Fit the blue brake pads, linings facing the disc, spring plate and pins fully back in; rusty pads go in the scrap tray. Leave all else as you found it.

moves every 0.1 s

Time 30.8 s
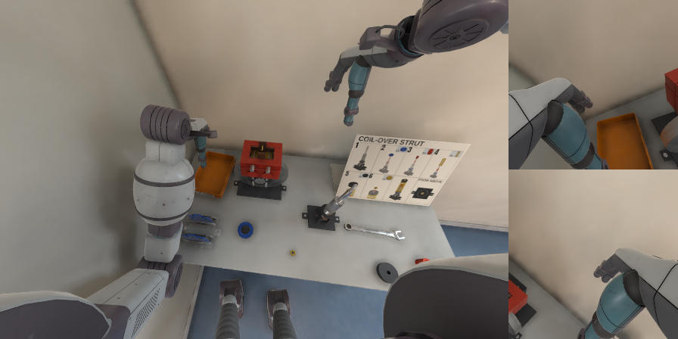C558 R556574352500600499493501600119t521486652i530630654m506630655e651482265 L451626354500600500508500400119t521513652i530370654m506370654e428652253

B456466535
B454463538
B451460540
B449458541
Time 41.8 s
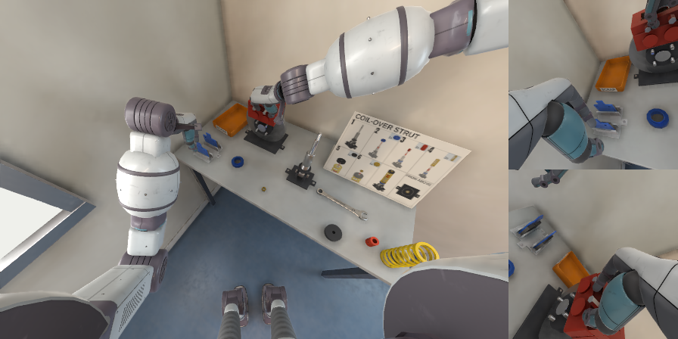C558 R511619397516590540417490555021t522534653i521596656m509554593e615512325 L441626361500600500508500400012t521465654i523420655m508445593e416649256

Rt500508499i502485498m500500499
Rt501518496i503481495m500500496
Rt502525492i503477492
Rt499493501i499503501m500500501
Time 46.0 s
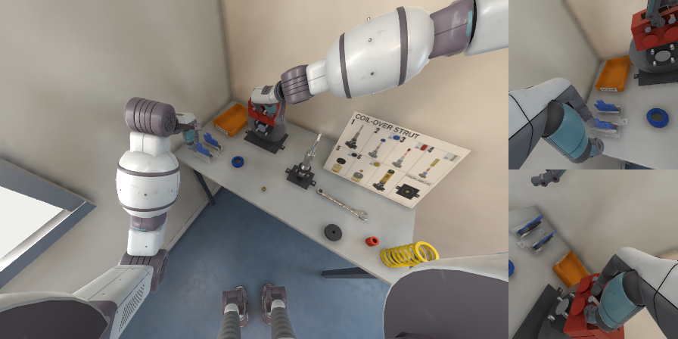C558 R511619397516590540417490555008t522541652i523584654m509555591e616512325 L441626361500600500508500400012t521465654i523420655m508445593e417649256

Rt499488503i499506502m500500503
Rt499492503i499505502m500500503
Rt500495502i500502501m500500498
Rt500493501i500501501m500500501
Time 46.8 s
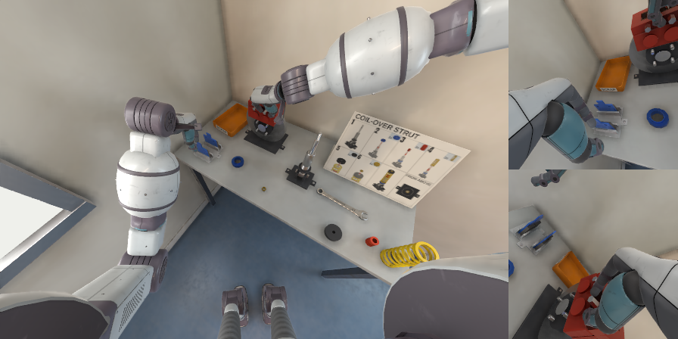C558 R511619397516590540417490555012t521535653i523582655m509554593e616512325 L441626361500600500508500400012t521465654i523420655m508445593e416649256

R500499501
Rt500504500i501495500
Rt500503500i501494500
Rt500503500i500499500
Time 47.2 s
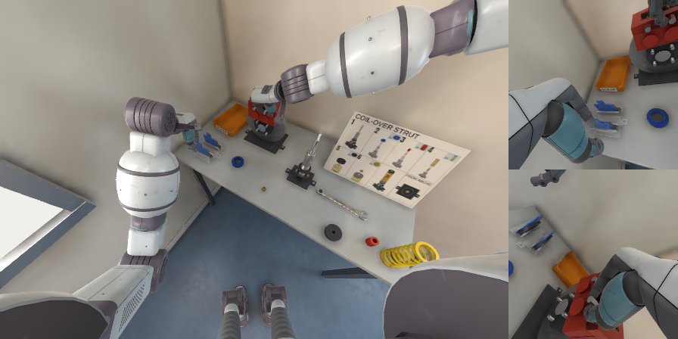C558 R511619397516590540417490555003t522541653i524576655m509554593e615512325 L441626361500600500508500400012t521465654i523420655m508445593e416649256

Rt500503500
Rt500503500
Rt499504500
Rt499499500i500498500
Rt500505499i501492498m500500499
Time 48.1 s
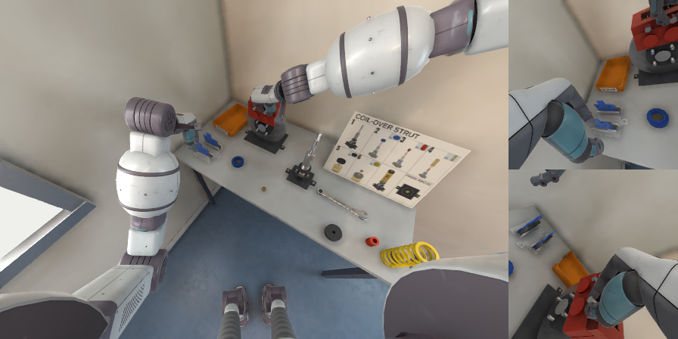C558 R511619397516590540417490555000t521545653i524573654m509554589e616512325 L441626361500600500508500400012t521465654i523420655m508445593e416649256

Rm500500496
Rm500500496
Rm500500496
hold
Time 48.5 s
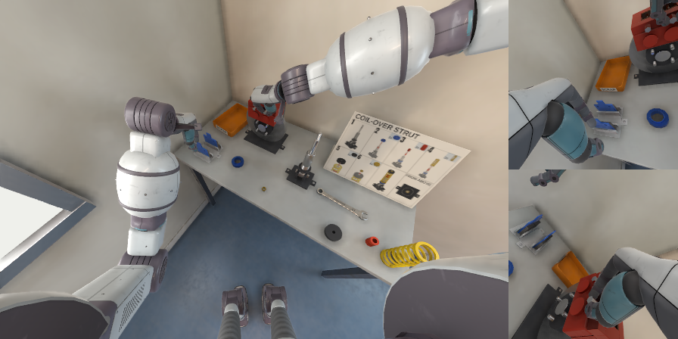C558 R511619397516590540417490555000t521546653i524573654m509554584e616512325 L441626361500600500508500400012t521465654i523420655m508445593e416649256

Ri502484495m500500496
hold
hold
R499500498t502517494i503482494m500501498
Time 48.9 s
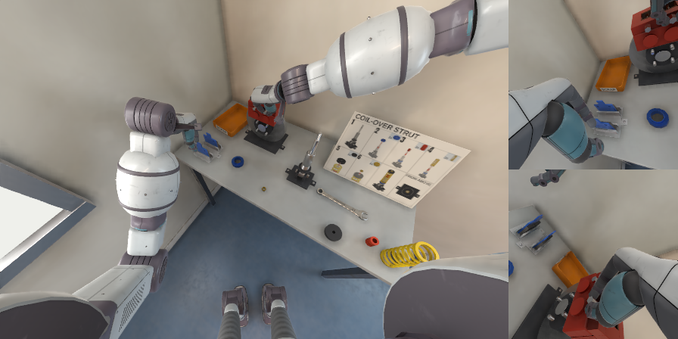C558 R511619397516590540417490555000t521546653i524573655m509554580e616512325 L441626361500600500508500400012t521465654i523420655m508445593e416649256

R497500494t502518494
R493500488t503518494
R489500482i503481493
R484500475
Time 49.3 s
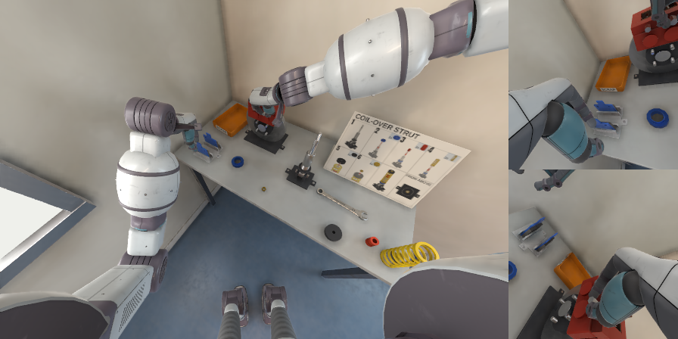C558 R509619395516590540417490555000t520546652i524574655m509555579e615512325 L441626361500600500508500400012t521465654i523420655m508445593e416649256

R481500470
R479500466
R480499469
R485500476t502512495
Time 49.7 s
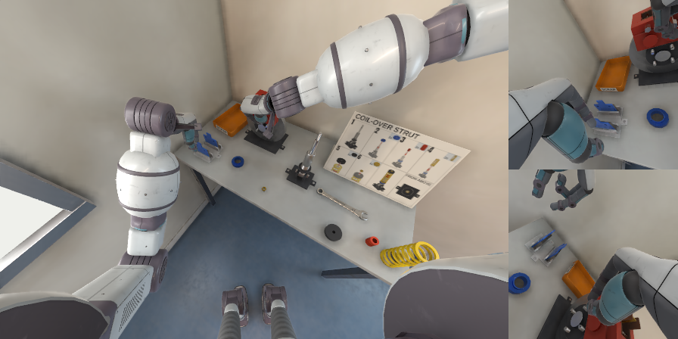C558 R501619382516590540417490555000t521551651i525566652m509555579e613513327 L441626361500600500508500400012t521465654i523420655m508445593e417649256

R491501484t500494502i499507502m499499514
R496501492t500498502i499503502
R498500497
Rt500502501i500499501
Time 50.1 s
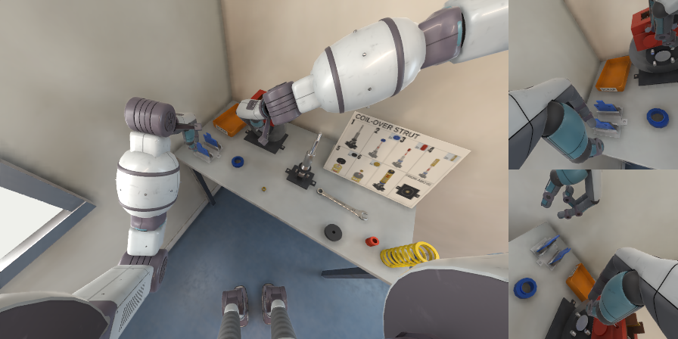C558 R499619377516590540417490555000t521549653i524570655m508554592e611514328 L441626361500600500508500400012t521465654i523420655m508445593e416649256

Rt500503500i500497500
Ri500496500
Rt501500500
Rt501508497i501492497m500500499
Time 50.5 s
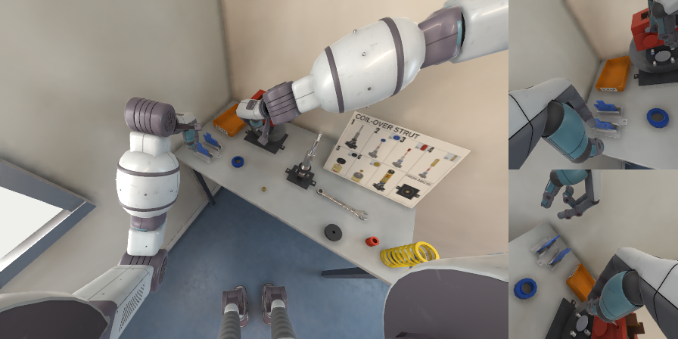C558 R499619377516590540417490555000t521550653i525568655m508554592e611514328 L441626361500600500508500400012t521465654i523420655m508445593e416649256

Rt501510497i501491497m501500496
R501500502t501507498i501495498
R504499506t501496500i500504500m500500499
R506499509t500486500i498513500m500500503
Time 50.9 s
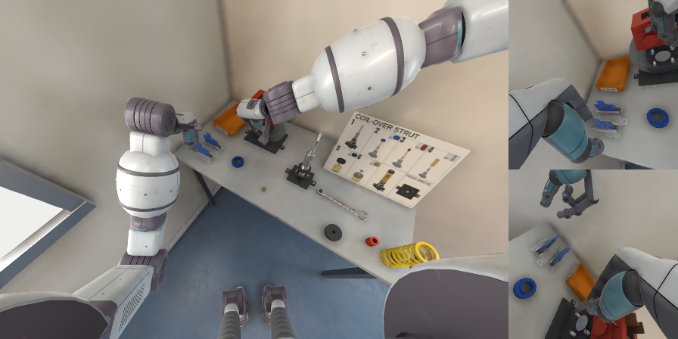C558 R499619378516590540417490555000t521551653i525567655m509554589e612513328 L441626361500600500508500400012t521465654i523420655m508445593e416649256

R507499511t500483500i498515500m500500504
R507500512m500500503
R508500513
R510500515t500498500
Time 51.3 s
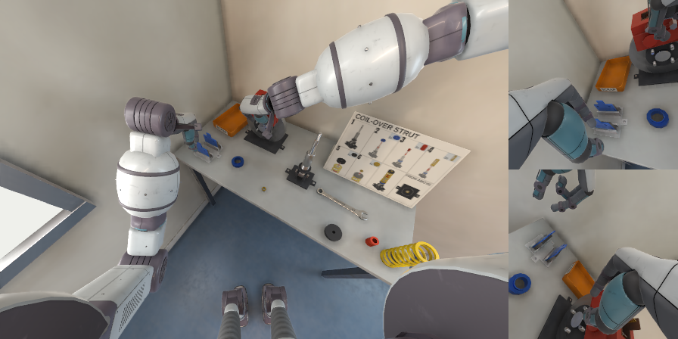C558 R502618383516590540417490555012t521535653i523581655m509554593e613513327 L441626361500600500508500400012t521465654i523420655m508445593e416649256

R512500518
R514500522
R514501523
R513501522
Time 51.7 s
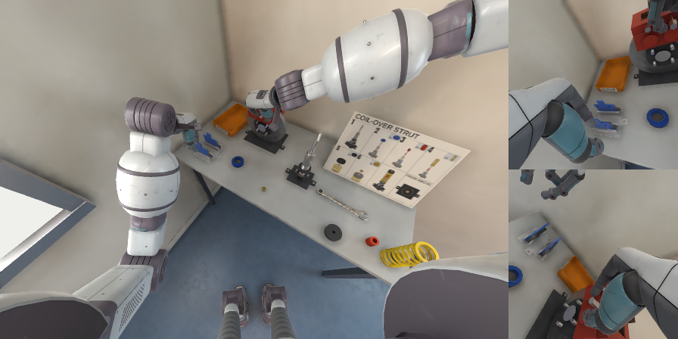C558 R507619391516590540417490555014t521534653i523582655m509554593e615512326 L441626361500600500508500400012t521465654i523420655m508445593e416649256

R511501517
R507500511
hold
hold
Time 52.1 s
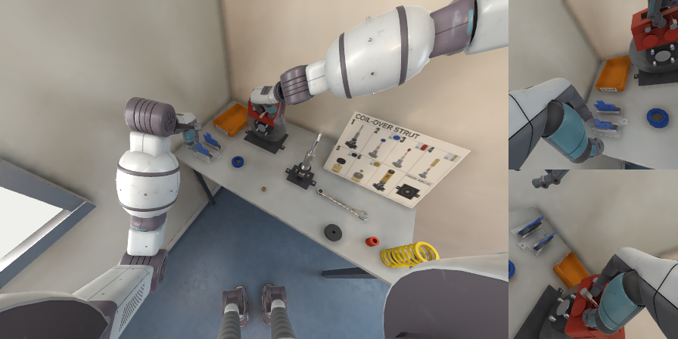C558 R510619396516590540417490555014t521534653i523582655m509554593e615511325 L441626361500600500508500400012t521465654i523420655m508445593e416649256

hold
hold
Rt500502500i500499500
R499500500t500505500i500496500
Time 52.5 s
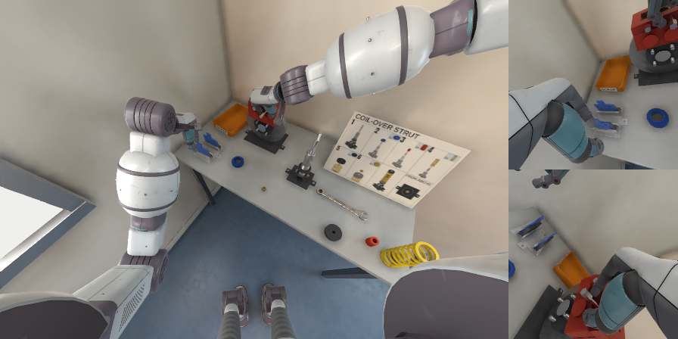C558 R510619396516590540417490555013t521534653i523582655m509554593e615511325 L441626361500600500508500400012t521465654i523420655m508445593e416649256

hold
Rt500504500i500496500
Rt500503500i500496500
Rt500503500i500496500
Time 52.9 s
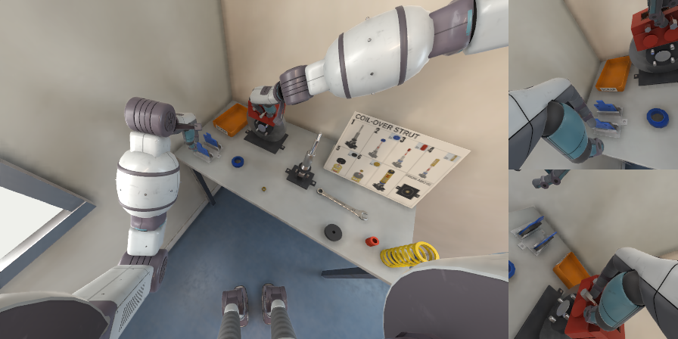C558 R510619396516590540417490555005t521540653i524577655m509554593e615511325 L441626361500600500508500400012t521465654i523420655m508445593e416649256

Rt500503500i500496500
Rt500503500i501496500
Rt500503500i501495500
Rt500503500i501495500
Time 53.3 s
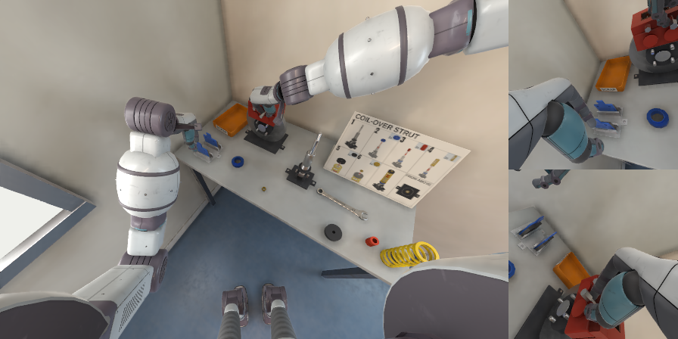C558 R510619396516590540417490555000t522543653i524572655m509554593e615511325 L441626361500600500508500400012t521465654i523420655m508445593e416649256

Rt500504500i500499500
hold
Rt500504500
Rt500504500i500501500
Rt500499500i500499500
Rt500505498i501493498m500500498
Rt501511496i502486496m500499496
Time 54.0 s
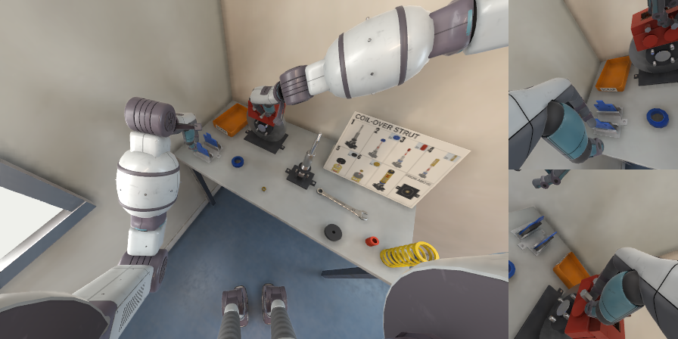C558 R510619396516590540417490555000t522547653i524571655m509554593e615511325 L441626361500600500508500400012t521465654i523420655m508445593e416649256

Rt502515495i503483494
Rm500500496
Rt502515495m500500496
Rm500500496
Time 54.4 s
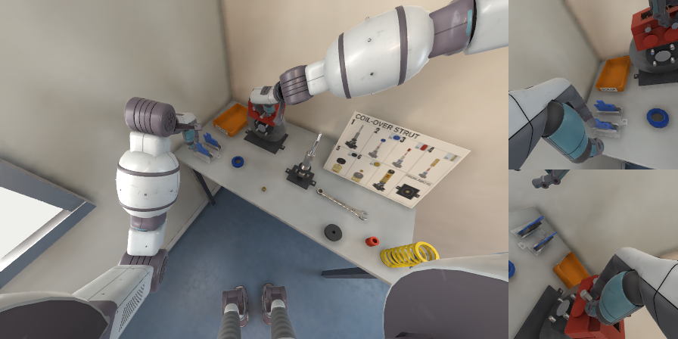C558 R510619396516590540417490555000t522548653i525569655m509554588e615511325 L441626361500600500508500400012t521465654i523420655m508445593e416649256

Rm500500496
Rm500500496
hold
Rm500500496
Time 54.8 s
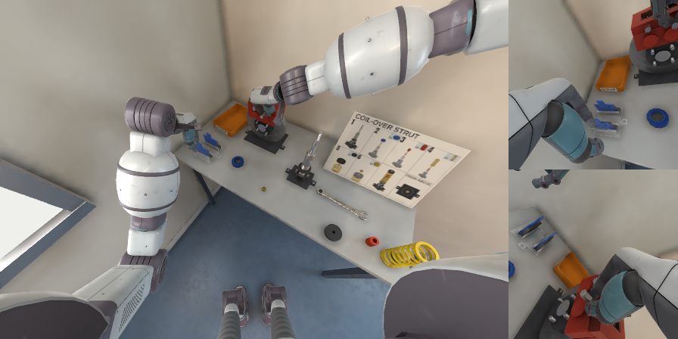C558 R510619396516590540417490555000t522549653i525569655m509554583e615511325 L441626361500600500508500400012t521465654i523420655m508445593e416649256

hold
hold
Rm500502498
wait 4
R498500498t502516494i502484494
